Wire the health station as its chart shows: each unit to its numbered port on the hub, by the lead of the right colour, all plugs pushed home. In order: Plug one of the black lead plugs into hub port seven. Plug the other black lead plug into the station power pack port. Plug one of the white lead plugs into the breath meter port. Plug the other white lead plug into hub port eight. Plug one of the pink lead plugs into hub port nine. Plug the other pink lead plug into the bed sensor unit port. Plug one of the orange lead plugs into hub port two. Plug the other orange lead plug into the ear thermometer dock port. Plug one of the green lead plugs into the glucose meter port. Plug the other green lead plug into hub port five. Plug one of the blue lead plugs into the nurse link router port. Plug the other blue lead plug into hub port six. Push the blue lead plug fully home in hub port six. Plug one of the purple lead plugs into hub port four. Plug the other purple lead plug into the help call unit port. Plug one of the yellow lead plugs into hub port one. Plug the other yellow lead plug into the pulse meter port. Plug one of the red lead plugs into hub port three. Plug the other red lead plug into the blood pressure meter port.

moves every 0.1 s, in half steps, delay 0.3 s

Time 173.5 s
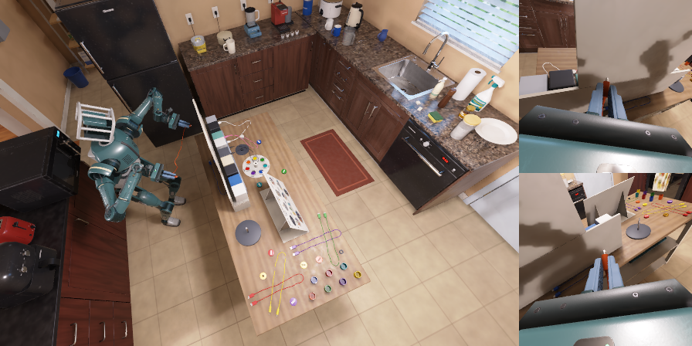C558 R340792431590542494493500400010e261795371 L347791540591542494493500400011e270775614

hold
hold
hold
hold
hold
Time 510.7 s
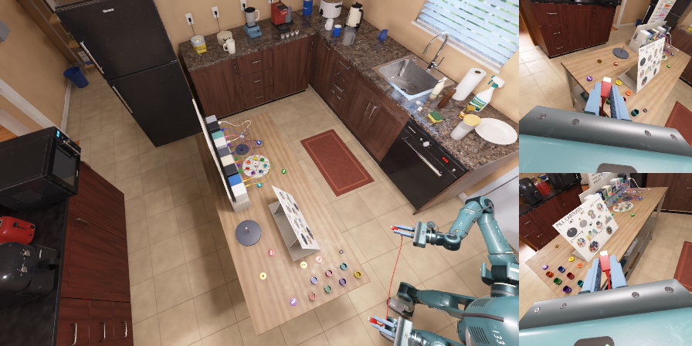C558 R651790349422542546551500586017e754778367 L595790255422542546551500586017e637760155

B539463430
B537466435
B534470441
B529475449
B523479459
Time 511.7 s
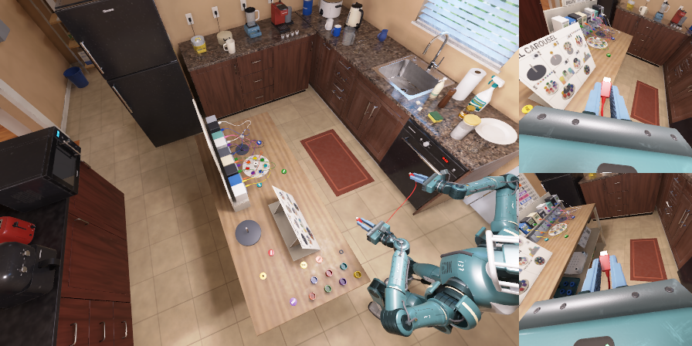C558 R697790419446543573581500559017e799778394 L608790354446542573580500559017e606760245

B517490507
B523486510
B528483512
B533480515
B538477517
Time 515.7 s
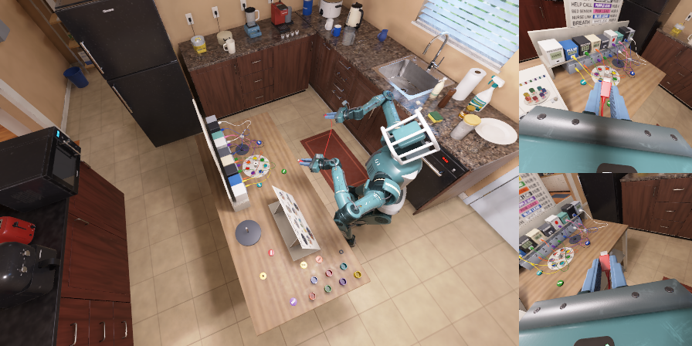C558 R593790546420542543548500588017e696778567 L540790449420542543548500588017e585760350

hold
B501499502
B502496507
B504492514
B507488521
B509485526
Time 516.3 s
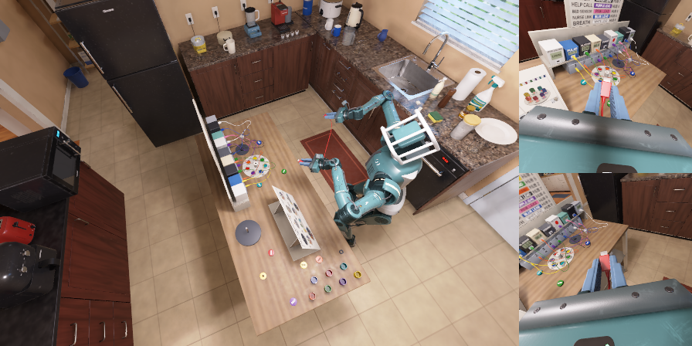C558 R592790545420542543547500588017e695778568 L540790448420542543547500588017e586760350

B511482532
B514480537
B516477543
B517474548
B518471551
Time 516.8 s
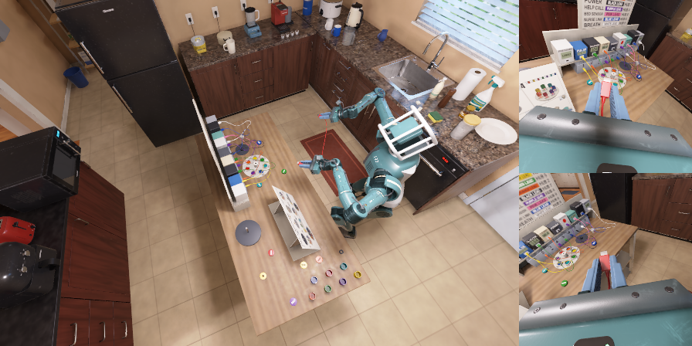C558 R580790545416542534537500593017e679778579 L539790443416542534537500593017e595760350

B520469555
B521468559
B522467561
B523466563
B524464566
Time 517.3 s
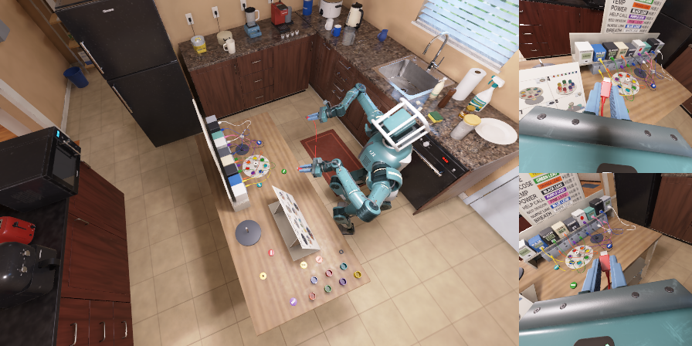C558 R556790541411542516517500598017e647778594 L537790433411542516517500598017e611760354

B525464566
B525464567
B524464566
B524464567
B524464565
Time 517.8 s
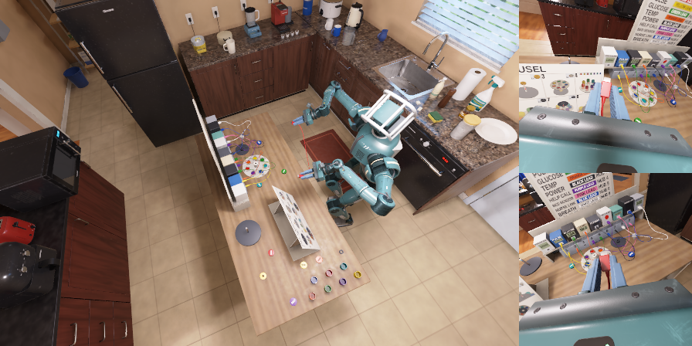C558 R530790530410542493492500600017e604778604 L538790420410542493492500600017e630760362

B523466563
B522467561
B521468558
B520470553
B518472550
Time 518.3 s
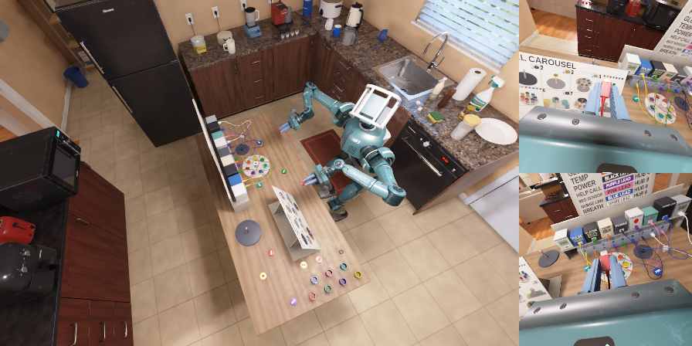C558 R507790512414542471468500595017e561778602 L543790408414542471467500595017e646760374

B517475547
B515478542
B513480536
B510483530
B508486524
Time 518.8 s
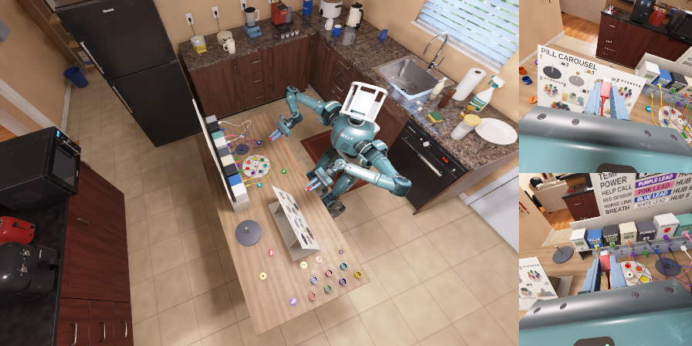C558 R493790495421542455450500587017e529778594 L548790400421542455450500587017e656760386

B506490519
B504493513
hold
hold
hold
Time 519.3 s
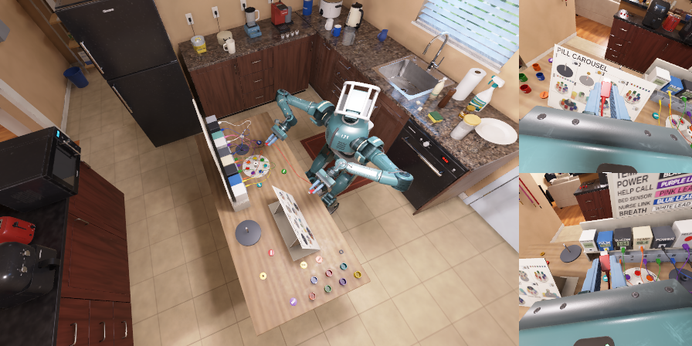C558 R488790487426542448443500582017e515778588 L551790396426542448443500582017e659760392

hold
hold
hold
hold
hold
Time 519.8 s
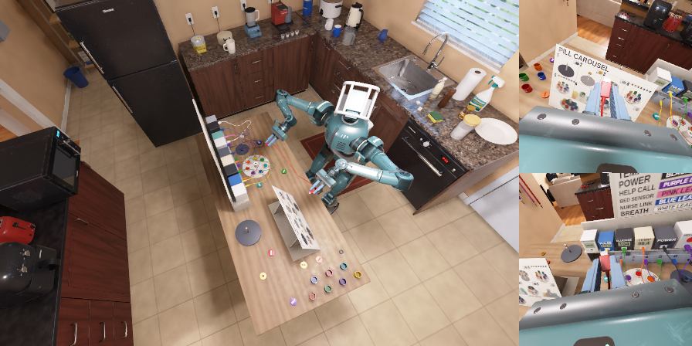C558 R488790487426542448443500582017e515778588 L551790396426542448443500582017e659760392

hold
R488500500500502500500 L485494509500504500500
R475502501500504500500 L467486522498508501500
R454504502501506497500 L439474539497516502500
R437504503501510497500 L415466556498522504500e433466517
R426504505501512497500 L401460565499526505500e423462523
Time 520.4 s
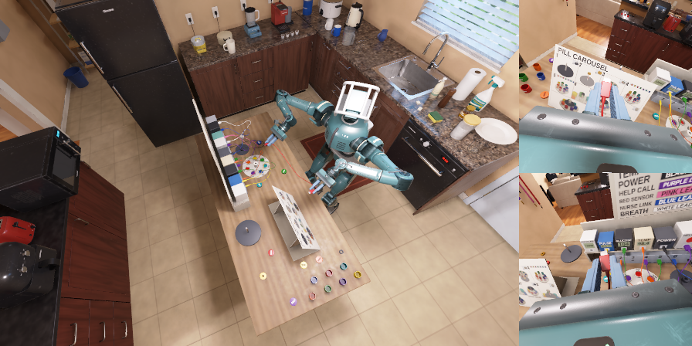C558 R486790487425542449444500583017e515778588 L549789398425542450444500583017e656758393

R424506506503512498500 L399458568499526505500e422468526
R423504504503512498500 L399456568499526505500e423476528
R423506504501512497500 L399456568497528507500e423484531
R430516505501510497500 L407460563497526507500e432488530
R437528503501510495500 L416462558499522505500e437492531
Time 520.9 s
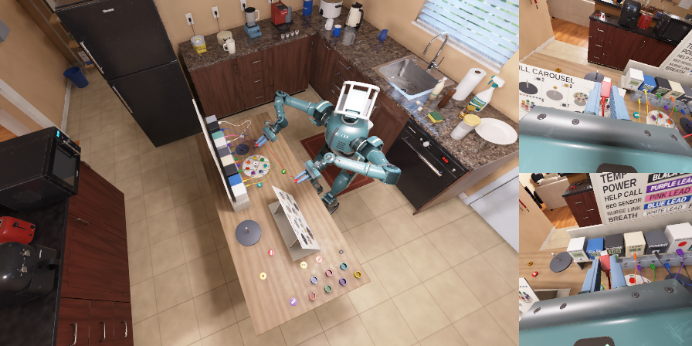C558 R468791488422545458452500588017e513779584 L524779414414538466463500593017e635749399

R449544501505508492500 L430468547500520504500e447496528
R459560502505506490500 L444474539500516504500e458496523
R468580501504504488500 L460482527499512503500e469498519
R477596500505504485500 L472488519499508503500
R487610498506502482500 L483492510499504503500
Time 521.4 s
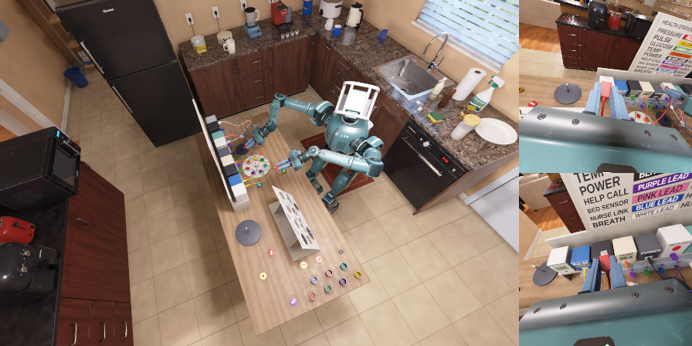C558 R450799488421551466460500592017e511781579 L501770429407535485484500599017e619747407

R493622497507500481500e492530479 L491494505
R496628500509500480500e493530476 L495496503500502500500
R497626499507500481500e493534474 L495498503
R495620499506500482500e494538471
R490608499506500487500e496538470 L498500501
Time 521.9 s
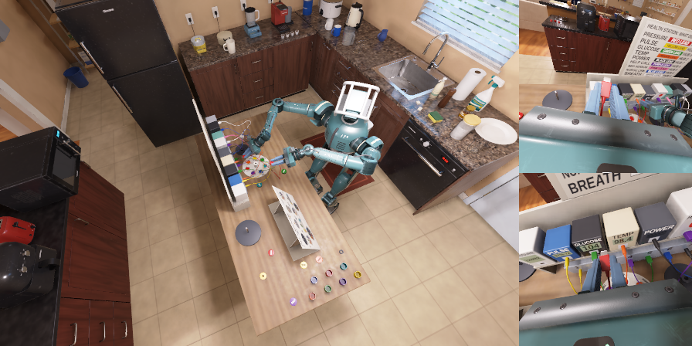C558 R445829488430565471463500593017e509789573 L495767433406533490489500599017e615747409

R486590499503500493500e497534472
R481570500 L500500500
R481550500
R485530498
R492512498
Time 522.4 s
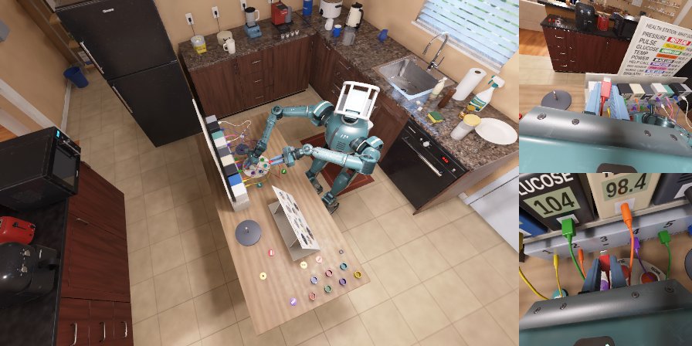C558 R442859487438574475463500593017e508799566 L494767434406533490489500599017e615747410

hold
hold
R497506499
R492512498
R492514495
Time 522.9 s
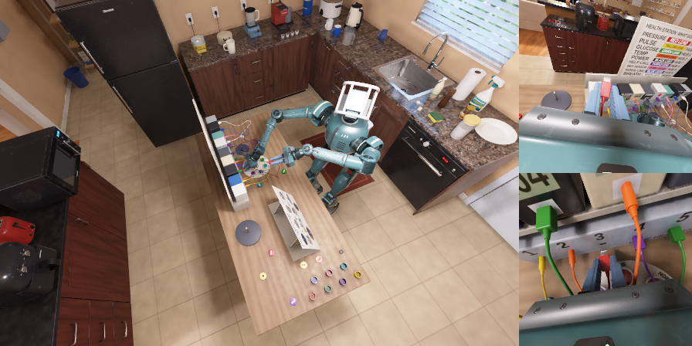C558 R439865487438574475463500593017e508801564 L494767434406533490490500599017e615747410

R492512495
R487506494
R484502493
R487500494
R488500496
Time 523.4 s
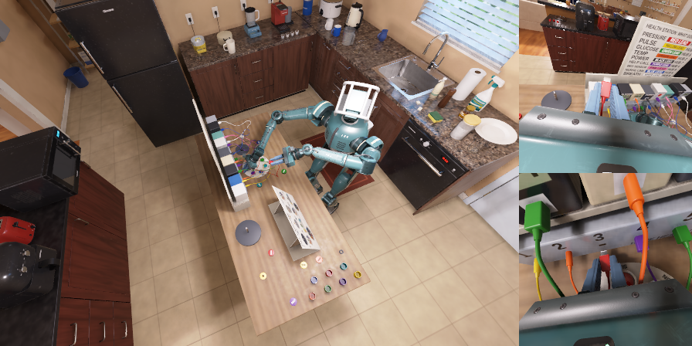C558 R437868486438574475463500593017e508803561 L494767434406533490489500599017e615747410

R488500496
R490500495
R488500496
R485500495
R482500494
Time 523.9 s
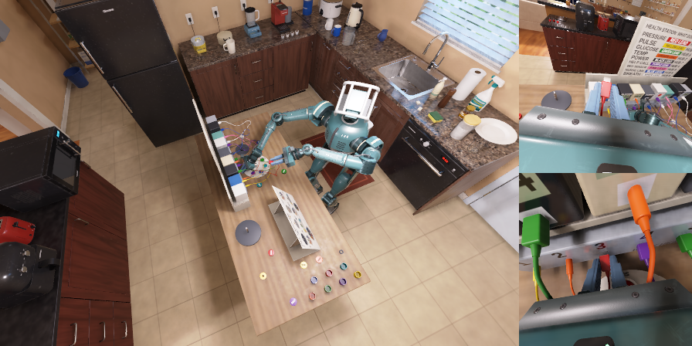C558 R434868484438574475463500593017e508804557 L494767434406533490489500599017e615747410

R482500494
hold
hold
hold
R493500500
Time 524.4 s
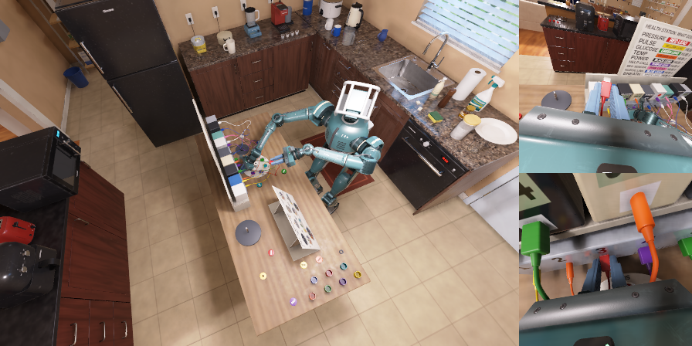C558 R432868484439575475463500593017e508804555 L495767434406533490489500599017e615747410

R498500501498500501515
R500500500498500501510
hold
hold
R501498502
R507492503
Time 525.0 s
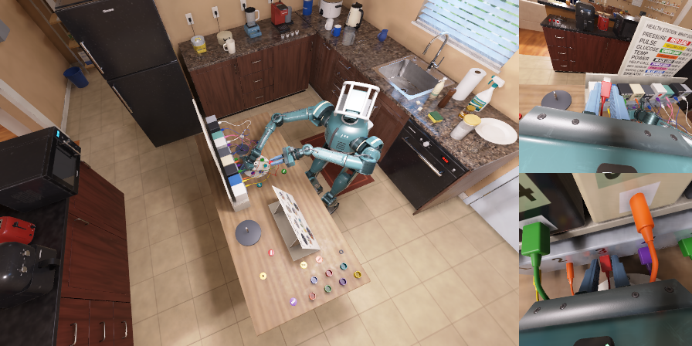C558 R432868484438574475463501593027e508804556 L494767434406533490489500599017e615747410

R512480504e498482515
R522462510502500499500e497470525
R531440516 L502502496
R537422522503500493500 L504504491
R537408527504500491500 L504504488
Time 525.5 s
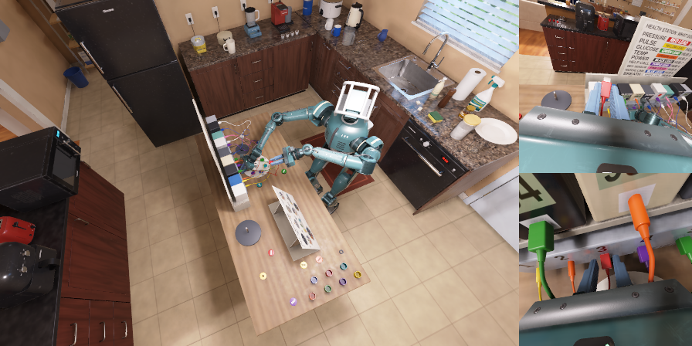C558 R434865485438574475463500593027e508801560 L494767434406533490489500599017e615747410

R539398530502498492500 L504506488
R540396532501498495500e512454554 L506506487
R543396532500496500500e515458556 L506506487
R547398535497492507500e520464560 L505506485
R546402538493490516500 L506506487
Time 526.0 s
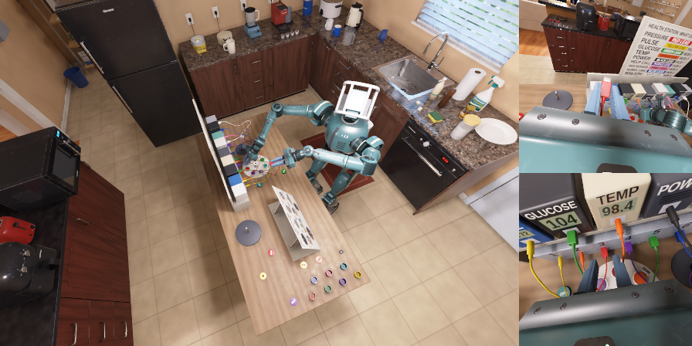C558 R445840492442578476462500592027e509789574 L495768431406533490489500599017e617748407

R548402541490488522500 L506504487
R551400542485486530500 L506504487
R553402541482484532500 L504506488
R550406540482484532500 L504506488
R546414538483486529500 L504506488
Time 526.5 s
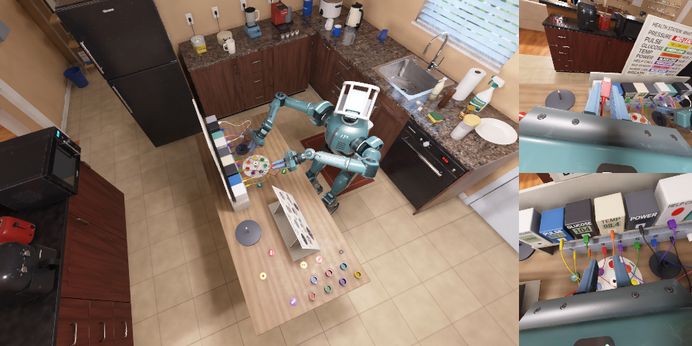C558 R458813502434567466454500589027e518784595 L497770427406533490490500599017e619749405

R534436526486490520500 L502504492
R521460515491494512500 L501502495
R509482506497496507500
hold
hold
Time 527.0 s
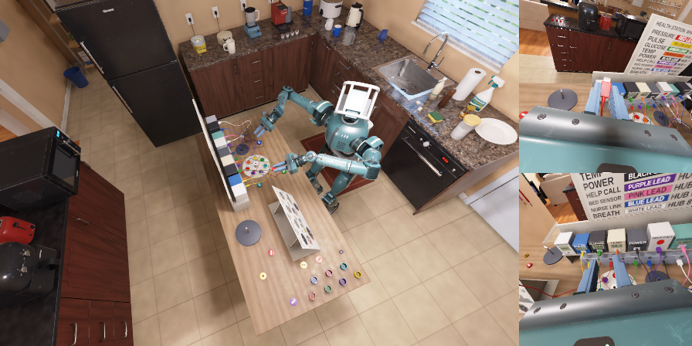C558 R470791512425543449444500583027e529787611 L498771425406533490490500599017e620750404

R500500500
B500500499
B500501491
B501503476
B502506460
B503507448
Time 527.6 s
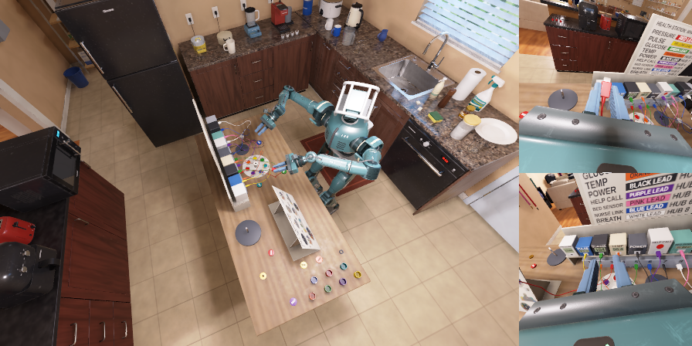C558 R471790513425541448443500582027e531787612 L498771425406533490490500599017e619750404

B503508439
B503509434
B503509435
B503508439
B503506449
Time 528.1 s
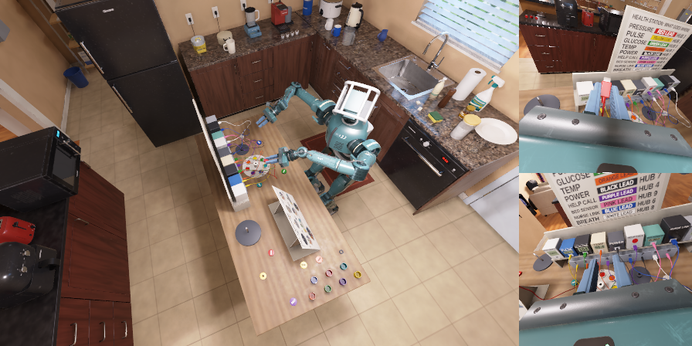C558 R473790538417541463459500591027e553787626 L484771447406533508508500600017e597750404

B502505461
B501503476
hold
hold
hold
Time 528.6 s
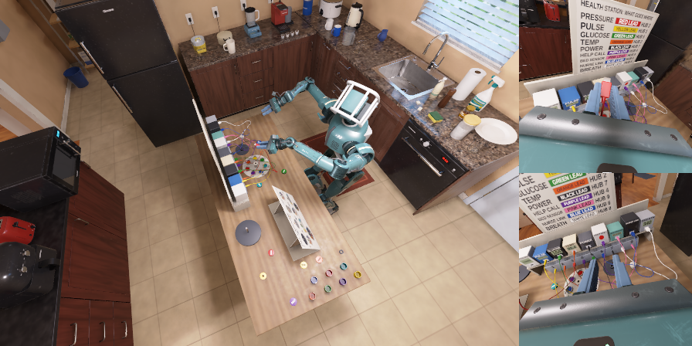C558 R481790564411541480478500598027e574787634 L473771473409533526528500596017e578750408

hold
hold
hold
L497500483501492502500
L493498462501482502500
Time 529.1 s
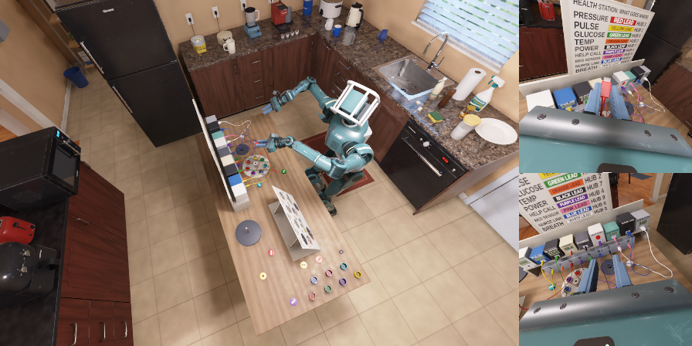C558 R482790565411541480478500598027e574787634 L473771473409533527528500596017e579750408

L489498432500466504500
L486498403500452507500e504500495
L484502393500446507500e501498502
L485508394500446504500e494500509
L484526409501454497500e486506511
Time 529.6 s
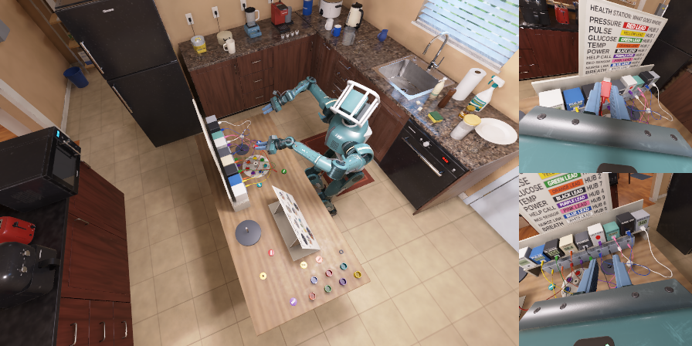C558 R482790565411541480478500598027e574787634 L472771462405530509509500600017e579751406

L486546427500464493500e481512511
L486572446503474486500e476520510
L485590467506484482500e474530507
L484610482507492477500e470536509
L484622493509498473500e470542509
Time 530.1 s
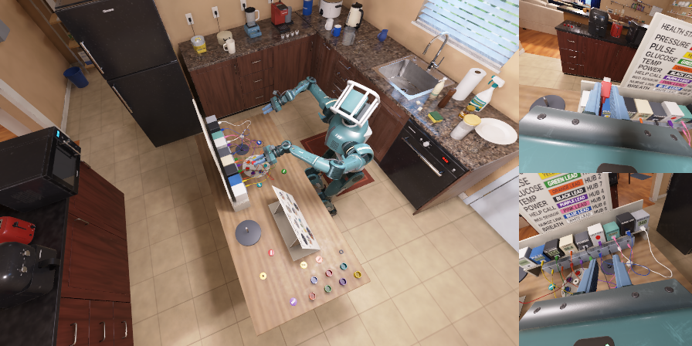C558 R482790565411541480478500598027e574787634 L467778437410532469468500595017e575754408

L485626498511500472500e468548510
L485626498512500474500e468550512
L486624499512500474500e467554515
L486624497511500472500e469558519
L486618497511500475500e468562524
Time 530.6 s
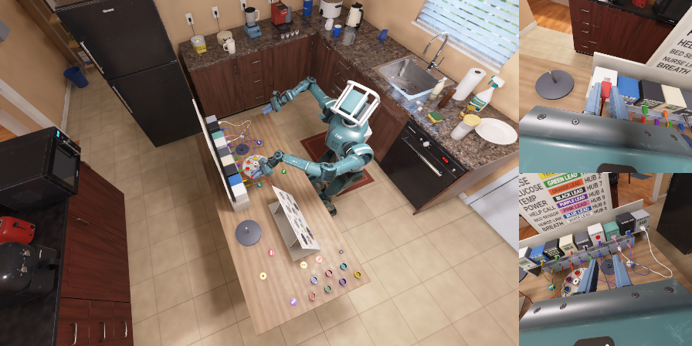C558 R482790565411541480478500598027e574787634 L463810433422554468462500593017e567766411

L486606497510500478500e473560526
L486572497506502487500
L486540497501502495500
L492514498
hold
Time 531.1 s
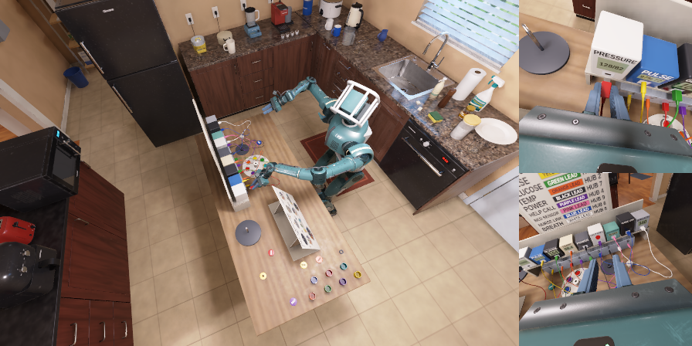C558 R482790565411541480478500598027e574787634 L459842432438574475462500593017e559782417

hold
hold
hold
L493506500
L487512498
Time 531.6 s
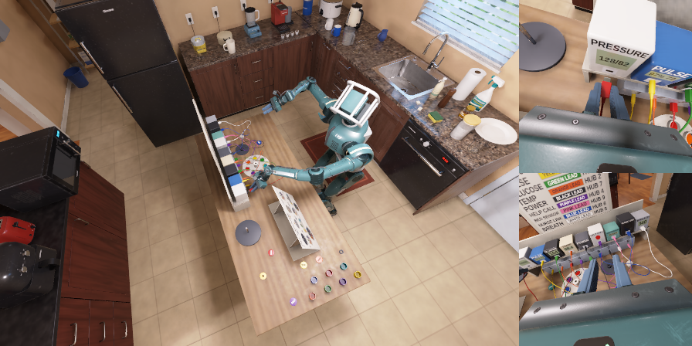C558 R482790565411541480478500598027e574787634 L458845432438575475463500593017e558783418

L486510499
L486502497
L488498496
L490500495
L491500496
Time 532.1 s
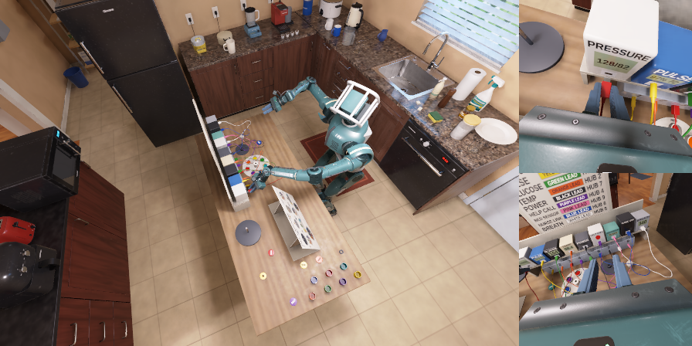C558 R482790565411541480478500598027e574787634 L455847431438575475463500593017e557786421

L489500497
L487498494
L486498492499500503500
L483498492
L483498492
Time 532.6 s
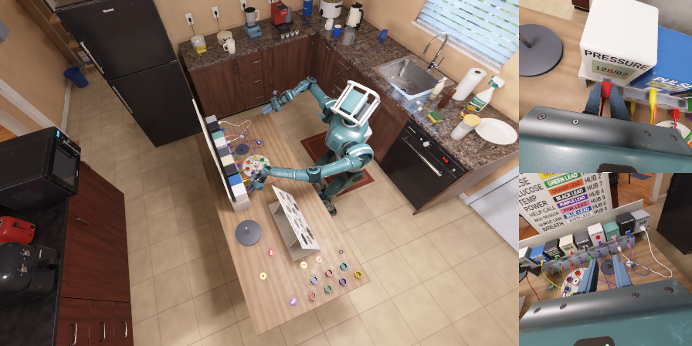C558 R482790565411541480478500598027e574787634 L452847430439575475463500593017e556788423

L489498493
L489498493
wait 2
L495498496
L499500498499500503514
L500500500501500502510
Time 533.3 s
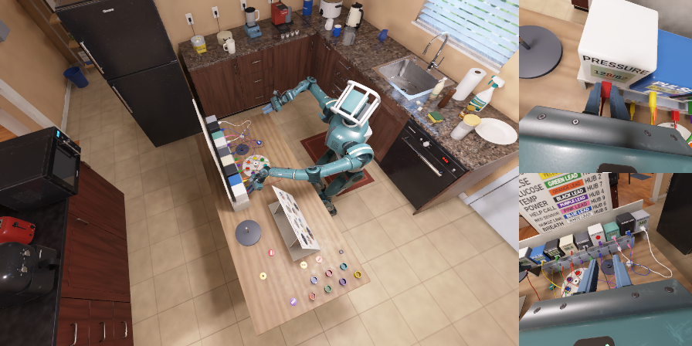C558 R482789565411541480478500598027e574787634 L451847430439575475463500593017e555789425

L500500500
hold
L502498499
L507490503
L513476506
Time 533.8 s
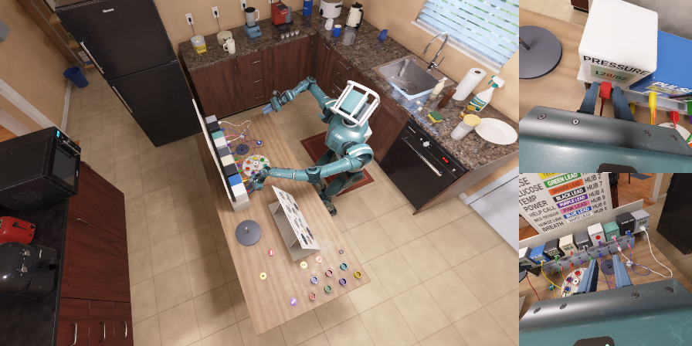C558 R482790565411541480478500598027e574787634 L451847430438575476463499593027e556789423

L523454507498498504500e515456475
L529430508496500509500e520440467
L527406507493500516500e527432467
L524388504490500522500e531432470
L522378505489500528500e535434472
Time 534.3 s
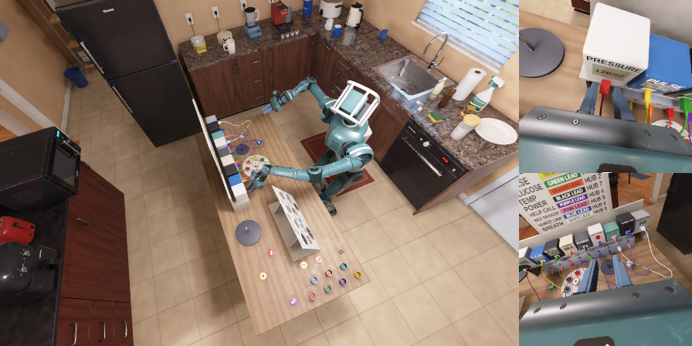C558 R482790565411541480478500598027e574787634 L455839431436573474462500593027e559780418

L521374504490498530500e536438478
L521372504489498528500e536444483
L523374503489500528500e536448485
R501500495 L529384501489502528500e539452483
R503500489 L535400500490502522500
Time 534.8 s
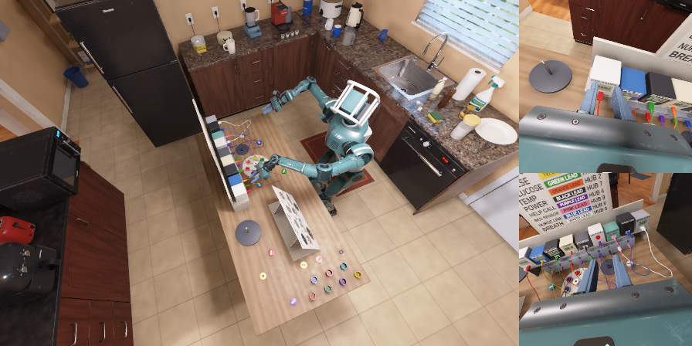C558 R482790565411541480478500598027e574787634 L461807433421552468462499593027e569762411

R504500479 L546422498493502516500
R506500468 L558446495496504512500
R508500455 L572472491497506507500e556484454
R511500444 L582498488500508500500e564492447
R513502436499500498500 L594524485503510493500e571506440
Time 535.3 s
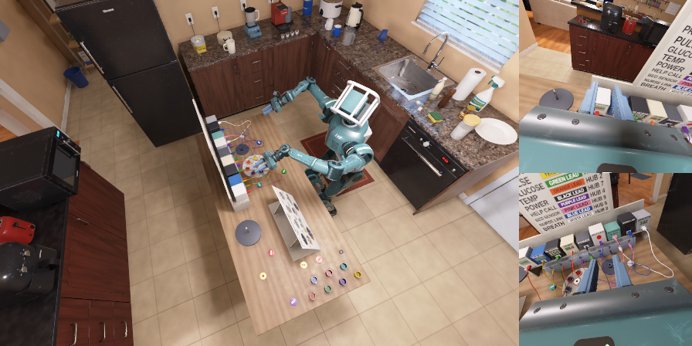C558 R482790562411541480478500598027e571786632 L472779433411532466464500593027e581752404

R513502429 L603542482504512488500e578520436
R514500426 L605550481503512486500e580530440
R513502429502500499500 L597550483503510486500e577534446
R510502447 L573540489503508489500e559530462
R506500468 L545526494502506492500
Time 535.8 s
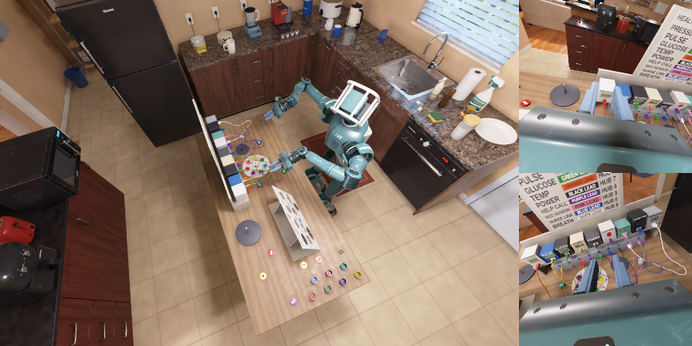C558 R486790545411542480478500598027e558782624 L498782429410535475473499596027e601755388

R503500486 L520514498
L506506499
hold
hold
B499500502
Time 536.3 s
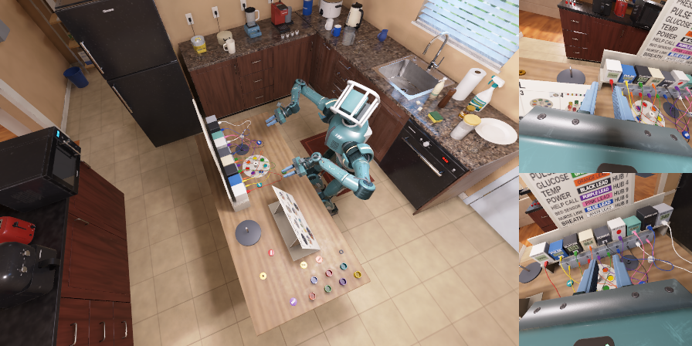C558 R488790534412542481478500598027e551780618 L512790427411541481478499598027e611760382

B492502511
B479505527
B466507544
B458508554
B459507553
